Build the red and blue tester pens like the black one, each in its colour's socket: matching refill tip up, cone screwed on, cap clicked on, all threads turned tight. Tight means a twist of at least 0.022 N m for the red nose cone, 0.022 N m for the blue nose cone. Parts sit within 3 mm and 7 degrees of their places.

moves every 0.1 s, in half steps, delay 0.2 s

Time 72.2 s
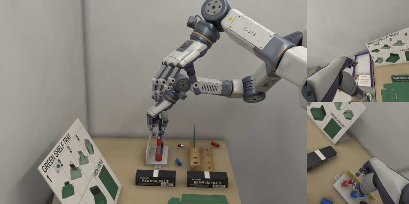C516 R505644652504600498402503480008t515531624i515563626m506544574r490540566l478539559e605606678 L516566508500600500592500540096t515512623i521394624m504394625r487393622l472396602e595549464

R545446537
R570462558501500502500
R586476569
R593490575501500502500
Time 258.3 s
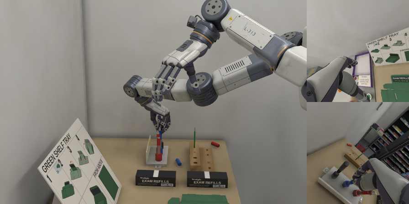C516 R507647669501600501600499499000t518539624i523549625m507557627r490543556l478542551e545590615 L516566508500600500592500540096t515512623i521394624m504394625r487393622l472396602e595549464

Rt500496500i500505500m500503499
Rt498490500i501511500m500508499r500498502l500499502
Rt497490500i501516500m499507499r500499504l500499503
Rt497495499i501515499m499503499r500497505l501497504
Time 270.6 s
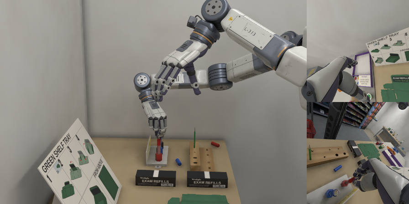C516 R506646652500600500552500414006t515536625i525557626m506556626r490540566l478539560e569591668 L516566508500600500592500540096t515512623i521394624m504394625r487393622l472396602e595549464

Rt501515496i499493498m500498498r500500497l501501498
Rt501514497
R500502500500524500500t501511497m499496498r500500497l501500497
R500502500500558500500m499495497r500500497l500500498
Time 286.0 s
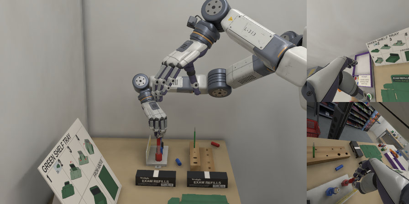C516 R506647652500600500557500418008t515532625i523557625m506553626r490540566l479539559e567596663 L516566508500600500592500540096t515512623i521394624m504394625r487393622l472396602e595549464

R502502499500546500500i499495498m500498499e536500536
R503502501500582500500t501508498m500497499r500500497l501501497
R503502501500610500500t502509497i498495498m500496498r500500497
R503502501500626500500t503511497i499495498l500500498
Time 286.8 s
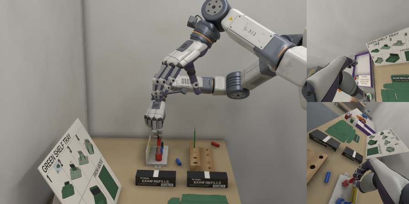C516 R506647652500600501465501406004t515536624i524555626m506554624r491540560l479540554e588601675 L516566508500600500592500540096t515512623i521394624m504394625r487393622l472396602e595549464

R502502499501632502500e572562464
R501502497501630502500r499501499l500501499
R499502498501630502500
R499502498501634502500e491574403
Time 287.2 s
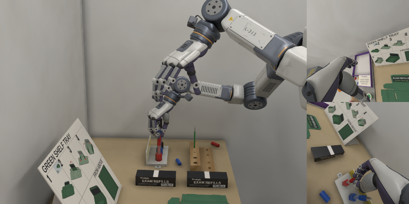C516 R506647652501600500406501465003t514536624i524555625m505554625r491541557l479541552e606612673 L516566508500600500592500540096t515512623i521394624m504394625r487393622l472396602e595549464

R499500498501636502500r500501499
R499500496500636500500
R497500497500634500500
R497500499502634499500
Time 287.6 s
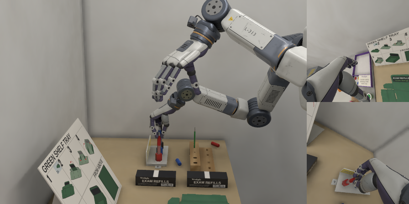C516 R506647652500600500412500547003t514536624i524555625m505554625r490542556l478541551e607625657 L516566508500600500592500540096t515512623i521394624m504394625r487393622l472396602e595549464

R497500499502636499500e401500391
R497500499502636499500e392488375
R497498499502636499500e385470350
R499500498499636498500e380448337
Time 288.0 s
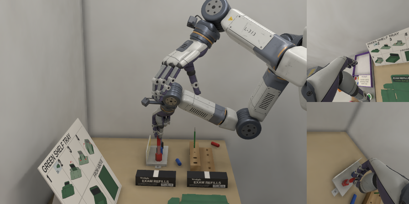C516 R506647652499600499478500598003t514536624i524555625m505554625r490542556l478541551e592630636 L516566508500600500592500540096t515512623i521394624m504394625r487393622l472396602e595549464

R499500498499636498500e371412348
R501500497501634497500e370384381
R501500496501634497500e373362424
R501500496501628497500e385358475
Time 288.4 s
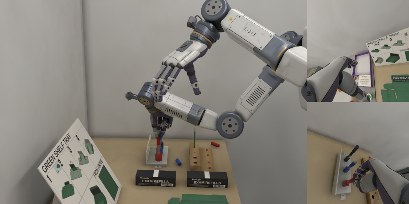C516 R506647652499600500561501579003t514536624i524555625m505553625r490542556l478541551e570621609 L516566507500600500592500540096t515512623i521394624m504394625r487393622l472396602e595549464

R498500494499618498500i498492497e407368512
R498500494499594498500t502507498i499495498m500498499e437400531
R499500496500558500500t500502500i500499500m500499500
Rt500499500i500502500m500502500
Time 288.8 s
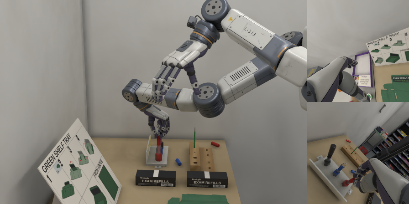C516 R506647652500600500599500512003t514536624i524555625m505553625r490542556l478541551e549596601 L516566508500600500592500540096t515512623i521394624m504394625r487393622l472396602e595549464

Rt500497500i500504500m500504500
Rt500494499i500508500m500509500r500500501l500500501
Rt501493500i500509500m500509501r500499502l500500503
R500500500t501497500i499505500r500498506l500499503
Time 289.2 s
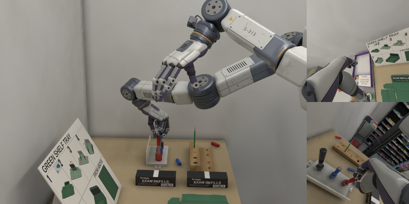C516 R506647651500600500600500494009t514533624i524558625m505557625r490542556l478541551e545590604 L516566508500600500592500540096t515512623i521394624m504394625r487393622l472396602e595549464

Rm501502500r500499504l501498505
Rl500499503
Rr500500502l500500503
Rl500500502
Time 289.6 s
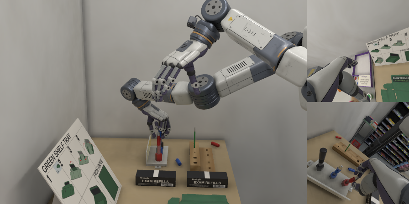C516 R506647651500600500600500494020t515529624i524565625m506564625r490541561l478540556e545590604 L516566508500600500592500540096t515512623i521394624m504394625r487393622l472396602e595549464

Rr500500502
Rm500501500r500500502l501500501
Rr500500502l501500501
R500500500500476500500r500500502e500494477
R500500500500440500500l500499501e507496442
R499500498499404498500e525512410
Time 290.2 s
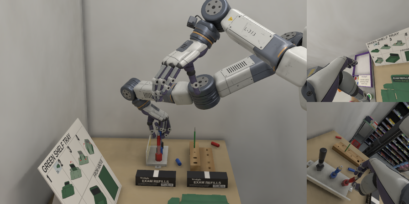C516 R506647651500600500600500495020t515529624i523565625m506564625r490541565l479540559e545590604 L516566508500600500592500540096t515512623i521394624m504394625r487393622l472396602e595549464

R501498497499382498500
R501498497501372497500e582590415
R502498499502368499500e611632454
R502500499502368499500e632654506
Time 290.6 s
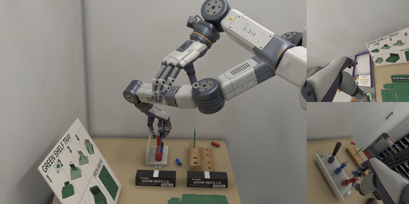C516 R505647652500600500590500544021t515529624i523565625m506565625r490541566l478539560e549592590 L516566508500600500592500540096t515512623i521394624m504394625r487393622l472396602e595549464

R502500499500368500500e639652556
R501502496500366500500e635630586
R499500498500368500500e627606616
R499500498500368500500e616578635
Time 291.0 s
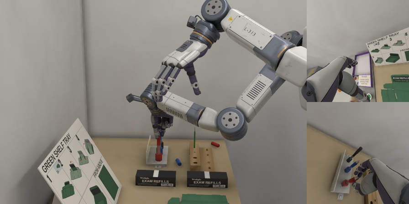C516 R506647652500600500527500596021t515529624i523564625m506565625r490541566l478539560e571617588 L516566508500600500592500540096t515512623i521394624m504394625r487393622l472396602e595549464

R502500499498368501500e600552636
R503500501497368499500
R501498504498368501500
R499498504498368501500
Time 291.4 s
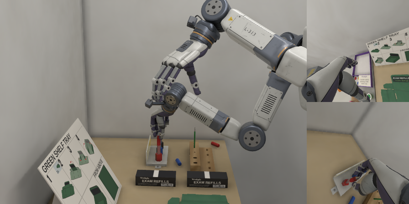C516 R506647651501600501445500583021t515529624i523564625m506565625r490541566l478539560e593633611 L516566507500600500592500540096t515512623i521394624m504394625r487393622l472396602e595549464

R499498504498370501500
R500498506498370501500
R498498507496370501500e487454617
R498498507496370499500
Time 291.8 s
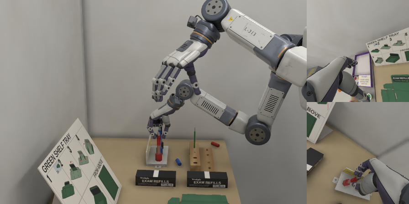C516 R506648651501600501401501513021t515529624i523564625m506565625r490541566l478539560e602634634 L516566507500600500592500540096t515512623i521394624m504394625r487393622l472396602e595549464

R496496506496370499500e440436587
R496496506497368499500
R496494506498368501500
R496496506498370501500e400418536
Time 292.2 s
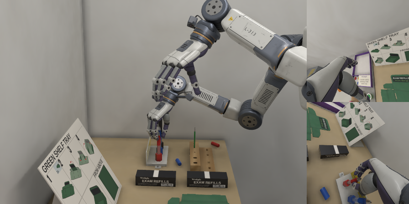C516 R507648651501600501424502434021t515529624i523564625m506565625r490541566l478539560e597624654 L516566508500600500592500540096t515512623i521394624m504394625r487393622l472396602e595549464

R496496506497370499500
R497496503497378499500e402414510
R497494503497390499500t500502500i500498500m500498500e416412513
R499496503500424500500t500504500i500495500m500496500
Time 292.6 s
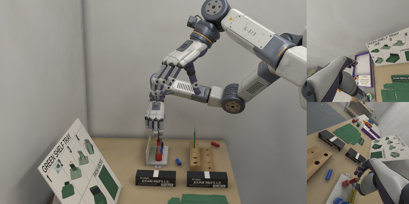C516 R506648651500600501499501400021t515529624i523564625m506565625r490541566l478539560e580610661 L516566508500600500592500540096t515512623i521394624m504394625r487393622l472396602e595549464

R499498504500460500500t500504500m500496500e472464506
Rt500504500i500495500m500495500
Rt500504500i500495500m500495500
Ri500495500m500495500
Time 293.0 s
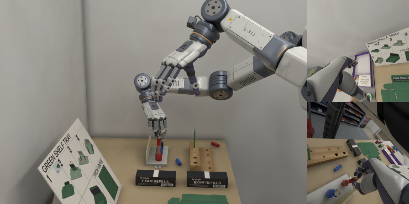C516 R506647652500600500551500414014t515532624i523560625m506561625r490541566l478539560e569598663 L516566507500600500592500540096t515512623i521394624m504394625r487393622l472396602e595549464

Ri500494500m500495500
Rt500499500i500500499m500497500
Rt500506498i499497498m500499499
Rt501513496i499496498m499497498r500500497l501501498
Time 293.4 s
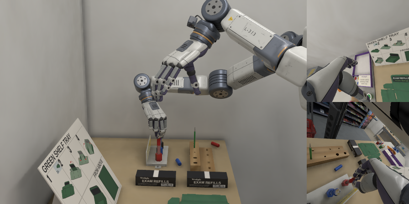C516 R506647652500600500551500414007t515534625i524556626m507556626r490541566l478539560e569597663 L516566508500600500592500540096t515512623i521394624m504394625r487393622l472396602e595549464

R500502500500502500500t501517495i499493498m499495497
R500502500500526500500t502514496r500500497l501500497e520500520
R502502499500560500500m500492496r500500497l500500498
R503502501500596500500l500500498
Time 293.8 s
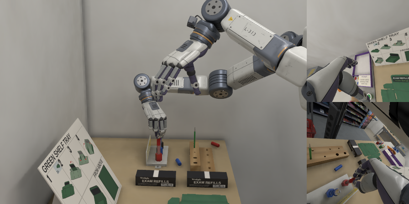C516 R506647652500600500551500414005t515536624i524555625m506557625r490541564l479540558e569597663 L516566508500600500592500540096t515512623i521394624m504394625r487393622l472396602e595549464

R503502501500618500500t501513495r500500497l500500498
R503502501501630502500e619556530
R502502499501634502500r500501497l500501498
R502502499501636502500
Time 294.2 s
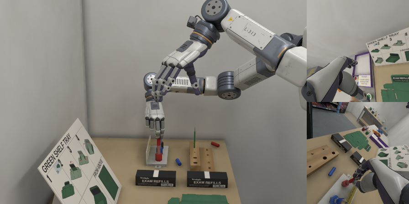C516 R506647652500600501502501400004t515536624i524554625m506556625r490541561l479540555e581601671 L516566508500600500592500540096t515512623i521394624m504394625r487393622l472396602e595549464

R502502499501636502500r500501498l500501498e599562479
R502502499499636503500
R502502499499636503500r499501498l500501498e554570438
R501502497501634502500
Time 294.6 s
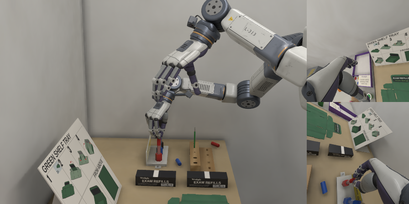C516 R506647652501600501426501433005t515536624i524554625m506557625r490542558l478541553e601612671 L516566508500600500592500540096t515512623i521394624m504394625r487393622l472396602e595549464

R499502498500634500500
R499502498500636500500t505514496i499496499r500501499
R499502498500636500500
R499500498502636499500t506512496m499489495r500501500
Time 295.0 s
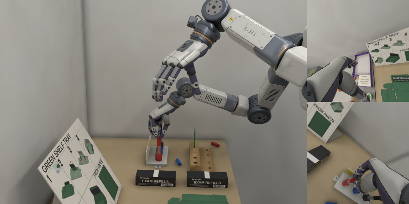C516 R506647652500600500401500512004t512536624i524553625m507558626r490542556l478542551e608624658 L516566508500600500592500540096t515512623i521394624m504394625r487393622l472396602e595549464

R499500498502636499500
R499500498502636499500m499487494
R500498500502634499500e397482371
R500498500502634499500i500501500m498486493e391464373
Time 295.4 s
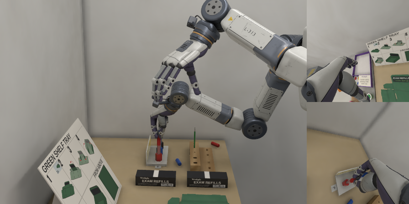C516 R506647651500600499445501584002t514538623i524551625m507560626r490543556l478542551e596631637 L516566507500600500592500540096t515512623i521394624m504394625r487393622l472396602e595549464

R503498501500634500500e386444384
R503498501500634500500i500503501m499488494e379418388
R503498501500634500500t501511497m499485493e373390395
R502500499499632498500e373368424
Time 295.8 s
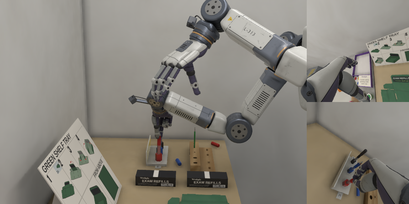C516 R505647652499600500528500596000t517539623i523549623m506559626r490543556l478542551e577626614 L516566508500600500592500540096t515512623i521394624m504394625r487393622l472396602e595549464

R502500499499632498500e381356470
R501502497499622498500t498510496i499497498m500488494e402366512
R499500498500610500500i499496498m500490495e428388536
R499500498500578500500t499504499i500499500m500495498
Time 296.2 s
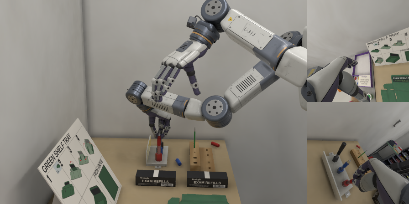C516 R506647652500600500592500540000t519539624i523551624m505557625r490543556l478542551e554603600 L516566508500600500592500540096t515512623i521394624m504394625r487393622l472396602e595549464

R499500496500540500500t501500500i501502501m499500500
Rt501498500i500505501m500502499
Rt501496500i501506501m500504500
Rt499492500i500512501m500507499r500499502l500499501
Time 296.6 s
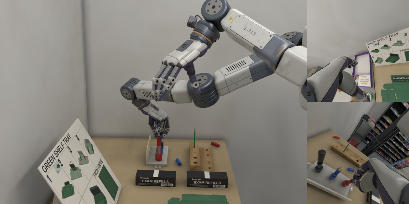C516 R506647652501600500599499488002t517537624i523550624m505558626r490543556l478542551e544588605 L516566508500600500592500540096t515512623i521394624m504394625r487393622l472396602e595549464

Rt498494500i501512500m501504500r500500504l500499503
Rt498496500i500511500r500499504l501497504
Rt498499500i500504500r500497504l501499505
Ri500499501r500497504
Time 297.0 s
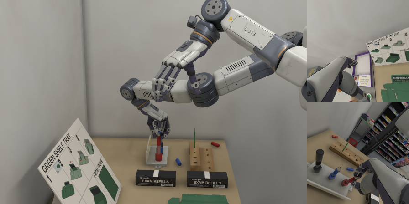C516 R505647651501600500599499487018t517531624i524562625m505565625r490543558l478541552e544588605 L516566508500600500592500540096t515512623i521394624m504394625r487393622l472396602e595549464

Rr500498504l500500503
Ri500498500r500500502
Rr500500502l500500502
hold
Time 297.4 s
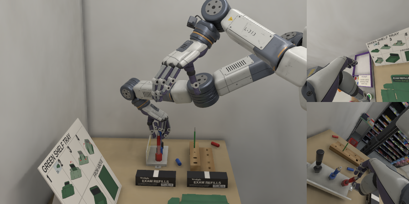C516 R505647651500600500599500487020t515530624i524565626m506564625r490539563l478539557e544589605 L516566508500600500592500540096t515512623i521394624m504394625r487393622l472396602e595549464

R500498500r500501502l501500501e497492497
R501492502e496488495
R500482500e492482490
R500466500e491476486
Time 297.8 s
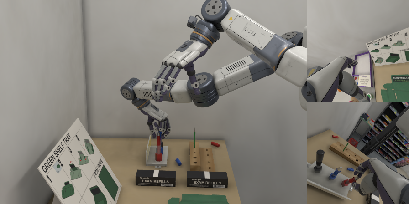C516 R506647651500600500599500487020t515530624i524564625m506564625r490540566l479539559e544588605 L516566508500600500592500540096t515512623i521394624m504394625r487393622l472396602e595549464

R499454498e489466481
R500444500e487458481
R500448500e489460483
R500460500e492468488
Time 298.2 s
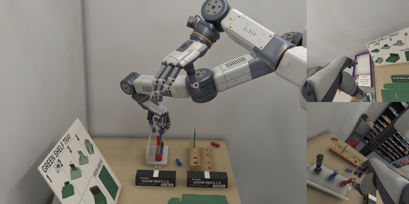C516 R505641651500600500599500487020t515530624i524564625m506564625r490540566l479539560e543584603 L516566508500600500592500540096t515512623i521394624m504394625r487393622l472396602e595549464

R500476500e495480493
hold
R500498500
hold
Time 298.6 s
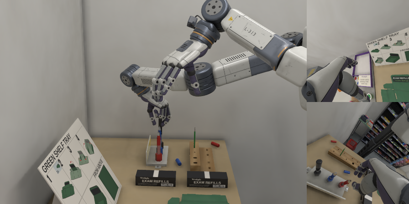C516 R506634651500600500599500487020t515530624i524564625m506564625r490540566l479539560e541578600 L516566508500600500592500540096t515512623i521394624m504394625r487393622l472396602e595549464

hold
Rt500499500i500501500
Rt499493501i499509502m500495497
Rt499480503i497523503m499483482
Rt500469501i495532500m500481465
Rt501468498i496530497m501487457
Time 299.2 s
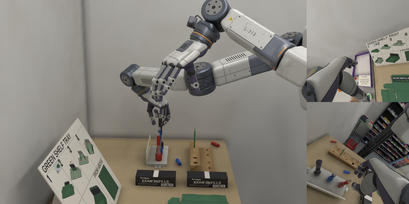C516 R506634651500600500599500487025t515525625i523570627m506561623r490540566l479539560e541577600 L516566508500600500592500540096t515512623i521394624m504394625r487393622l472396602e595549464

Rt500478496i494518496m501498472
Rt500488497i496508497m500500487
Rm500500495
hold
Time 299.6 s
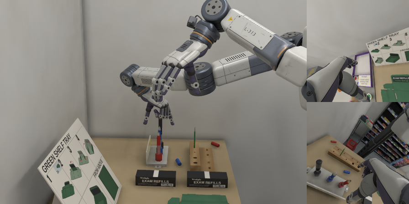C516 R506634651500600500599500487069t515491624i517604624m506544578r490540566l479539560e541577600 L516566508500600500592500540096t515512623i521394624m504394625r487393622l472396602e595549464

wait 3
Rt500503501i500498501
R508498504501498502500t500502501i500499501
R516498509503494501500t500504501i500493502e501496480
R534496518507490502500t500504501e504490463
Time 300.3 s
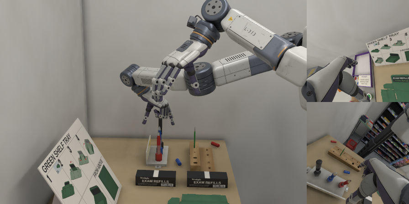C516 R506634651500600500599500487071t515489623i515605624m506544574r490540566l479539560e541577600 L516566508500600500592500540096t515512623i521394624m504394625r487393622l472396602e595549464

R549496525509486501500t500505501e506482451
R572494536513480502500t500509502i500493502m500500498r500500498l500500499e509478437
R589494547516474503500t500510500i500490500m500499500r500499500l500499500e518496432
R604492552520468501500t500510499i500490499m500500501r500500501l500500501e528516429
